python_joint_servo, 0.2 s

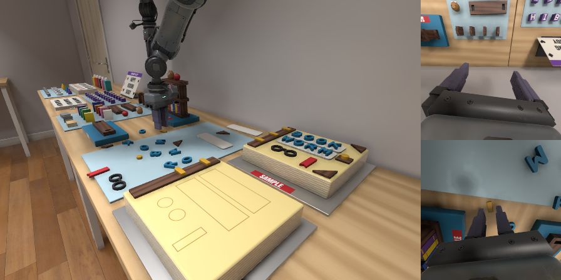R joints 61 17 -110 96 -63 -31 48, 307 -54 30, 0 0 -100, -88 -48 0, 25. L joints -48 129 19 110 -49 12 138, 429 405 267, 0 0 -100, 0 100 0, 94. Torso joints 771. Base. Camera 89 -811 287, 45 80 -39, 87 -50 -1
right.servo_j([1.058, 0.302, -1.927, 1.676, -1.096, -0.534, 0.834])
right.gripper.move(0.025)
left.servo_j([-0.839, 2.247, 0.329, 1.927, -0.848, 0.207, 2.401])
left.gripper.move(0.094)
torso.move(0.771)
base.move(0.000, 0.000, 0.000)

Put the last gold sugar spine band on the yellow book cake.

right.servo_j([1.040, 0.294, -1.937, 1.635, -1.063, -0.535, 0.798])
